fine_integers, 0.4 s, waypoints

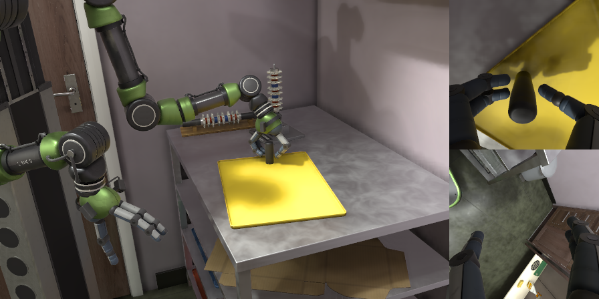R 304 -238 904, 57 -6 -82, 82 -7 57, 126, tips 0 -75 146, 12 74 147, -12 74 147. L 498 393 826, 0 0 -100, 92 -40 0, 39, tips 0 29 129, 12 -27 130, -12 -27 131. Base. Camera 699 -939 1435, -24 89 -39, 97 22 -7
30407,-23845,90387,19456,17772,5542,12610,0,-7486,14559,1151,7368,14672,-1152,7368,14672,49816,39279,82623,-26269,-17205,39,3883,0,2874,12945,1152,-2720,13042,-1152,-2719,13080,0,0,0

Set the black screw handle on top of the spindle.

30411,-23836,90388,19453,17771,5539,12610,0,-7483,14560,1152,7361,14675,-1151,7361,14675,49801,39296,81976,-26264,-17218,7,3462,0,2474,12945,1151,-2320,13042,-1151,-2319,13080,-5,-6,0
